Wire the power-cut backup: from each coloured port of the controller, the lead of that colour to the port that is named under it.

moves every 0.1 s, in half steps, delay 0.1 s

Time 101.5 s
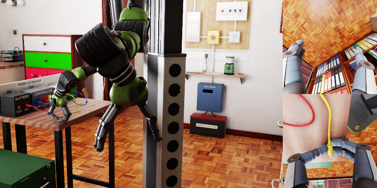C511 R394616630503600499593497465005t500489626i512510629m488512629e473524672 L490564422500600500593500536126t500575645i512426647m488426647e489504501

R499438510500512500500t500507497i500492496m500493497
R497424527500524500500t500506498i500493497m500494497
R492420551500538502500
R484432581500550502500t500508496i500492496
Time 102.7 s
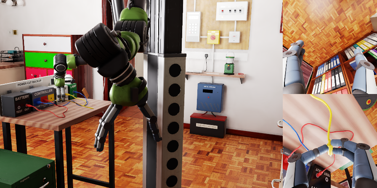C511 R385597673500600500529500404005t500489627i512510630m488512630e473524663 L490564422500600500593500536126t500575645i512426647m488426647e489504501

R469494641506576499500
R467500637506570499500
R463514626506562499500
R462530601504550500500
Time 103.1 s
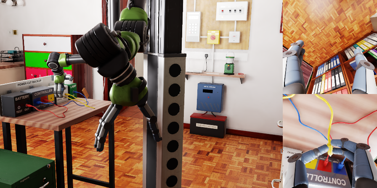C511 R379597696501600502486502401005t500489627i512510630m488512630e458525662 L490564422500600500593500536126t500575645i512426647m488426647e489504501

R463542571502534500500
R469542544502520500500
R477532525
R485518512
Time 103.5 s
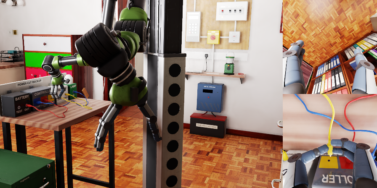C511 R373603708502600503466503406005t500489627i512510630m488512630e445524666 L490564423500600500593500536126t500575645i512426647m488426647e489504501

R493508505t500507496i500492495m500493496
Rt500506498i500492496
Rt500507497
hold
